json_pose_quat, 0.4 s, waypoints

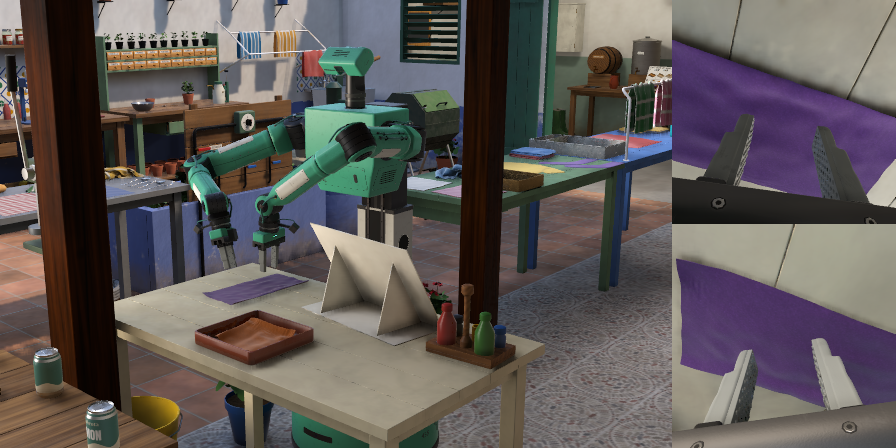R 573 -115 80, 5 34 -94, -89 -41 -20, 44. L 534 27 93, -1 -6 -100, 100 10 -1, 47. Base. Camera 2434 1944 887, -74 -63 -24, -65 76 -1
{"right": {"position": [0.573, -0.115, 0.080], "rotation": [0.162, -0.836, 0.520, 0.071], "gripper": 0.044}, "left": {"position": [0.534, 0.027, 0.093], "rotation": [0.018, 0.672, 0.740, -0.025], "gripper": 0.047}, "base": [0.000, 0.000, 0.000]}

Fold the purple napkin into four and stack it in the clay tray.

{"right": {"position": [0.538, -0.098, 0.072], "rotation": [0.098, -0.722, 0.680, 0.083]}, "left": {"position": [0.537, 0.026, 0.073], "rotation": [0.019, 0.709, 0.704, -0.027]}}
